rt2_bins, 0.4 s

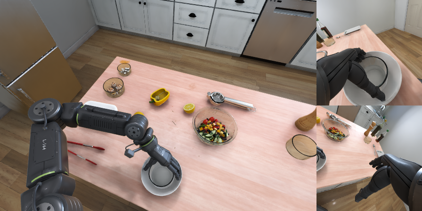R 347 36 1216, 0 0 -100, 100 0 0, 81, tips 13 -10 103, 18 89 104, 3 90 105, -11 90 102, -24 88 86. L 347 247 1015, -24 -35 -91, -76 64 -5, 81, tips 14 18 100, 18 -105 93, 4 -100 100, -10 -98 98, -23 -92 83. Camera 299 104 1651, 21 54 -81, 92 -39 -3

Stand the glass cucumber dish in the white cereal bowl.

0 128 128 128 128 128 128 0 128 128 128 128 128 128 128 128 128 128 128 128 128 128 128 141 115 177 128 128 128 0 128 127 128 128 133 132 128 129 129 128 128 128 129 128 128
